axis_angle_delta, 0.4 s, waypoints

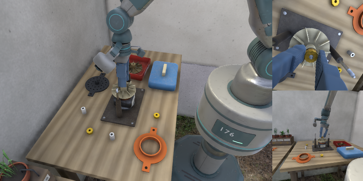R 279 -453 140, 13 6 -99, 92 37 15, 26. Base. Camera 711 -124 620, -61 -38 -69, -52 85 0

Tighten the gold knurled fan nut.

position: 0.2 -0.9 0.0; rotation: 0.00 0.02 -1.00 38.7; gripper: 0.0
base: 0.0 0.0 0.0
